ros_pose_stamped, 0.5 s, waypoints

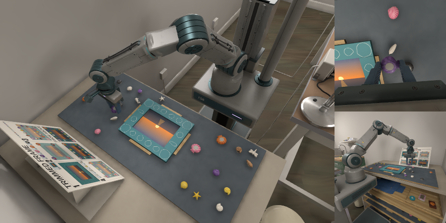R 510 -326 92, 1 0 -100, -5 -100 0, 41. Base. Camera 817 228 864, -45 -37 -82, -59 81 -4
pose: {position: {x: 0.5096, y: -0.3258, z: 0.0919}, orientation: {x: -1.000, y: 0.025, z: -0.006, w: 0.000}}
gripper: {position: 0.0414}
base: {forward: 0.0000, left: 0.0000, turn_left: 0.000}

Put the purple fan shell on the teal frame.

pose: {position: {x: 0.5313, y: -0.1219, z: 0.0917}, orientation: {x: -0.963, y: 0.269, z: -0.002, w: 0.002}}
gripper: {position: 0.0314}
